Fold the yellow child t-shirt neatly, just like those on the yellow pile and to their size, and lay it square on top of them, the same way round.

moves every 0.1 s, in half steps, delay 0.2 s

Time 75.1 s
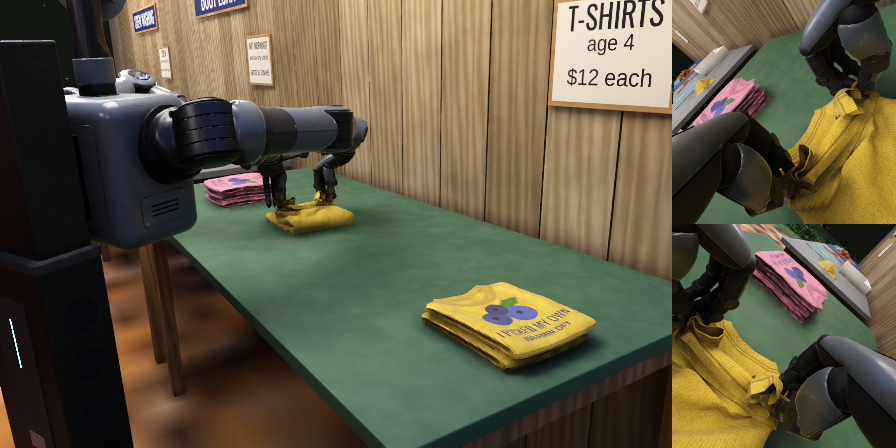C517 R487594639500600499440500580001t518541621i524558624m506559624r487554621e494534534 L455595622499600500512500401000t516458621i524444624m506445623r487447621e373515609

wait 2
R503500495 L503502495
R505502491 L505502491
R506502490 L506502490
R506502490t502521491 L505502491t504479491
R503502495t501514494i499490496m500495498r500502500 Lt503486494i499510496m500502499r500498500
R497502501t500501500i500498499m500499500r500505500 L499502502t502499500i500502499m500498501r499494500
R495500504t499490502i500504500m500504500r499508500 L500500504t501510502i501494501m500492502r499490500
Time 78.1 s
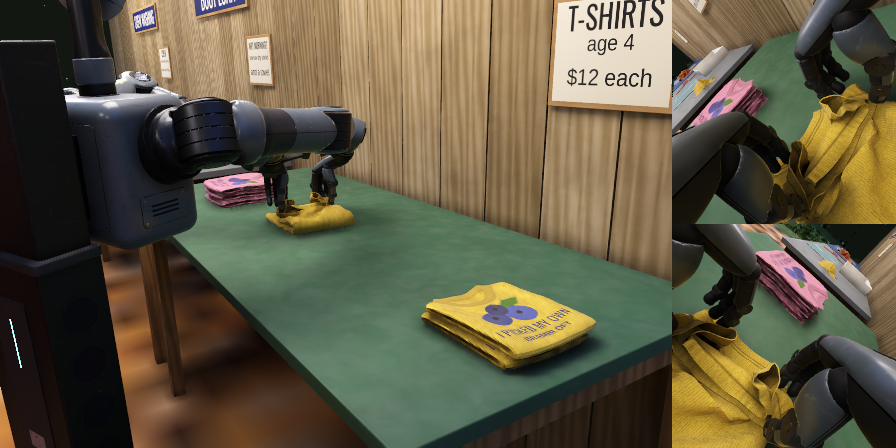C517 R486595640500600499440500580036t517521624i526573625m506573624r485574621e493534535 L456596623499600500512500401036t517479624i526427625m506427625r485427621e374516609

R499502506520506514500 L499502506522508501500
R494502510516506512500 L498502511519506499500
R489502515514506508500 L494502518516506500500
R486502517512504507500e499506497 L495502520515508502500
R487502518512506507500 L492500521513508501500
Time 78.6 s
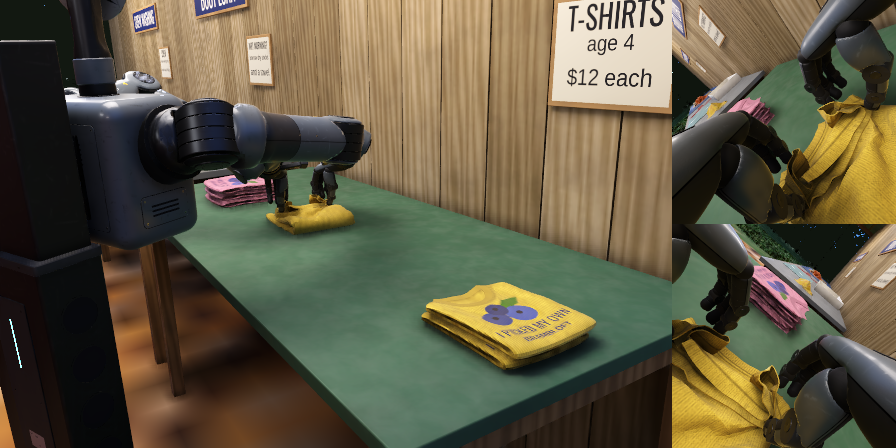C517 R485595642489598516446481582036t517521624i526573625m506573624r485574621e498539529 L456597626499598519505519402036t517479624i526427625m506427625r485427621e375517608

R487500518512506507500 L495500520514508499500
R488502516512506507500 L495502520514508499500
R488500516512506507500 L496502519514508499500e497498501
R489502515512506507500 L496500519513508501500e498492499
R488502516510504506500 L494500518512506500500
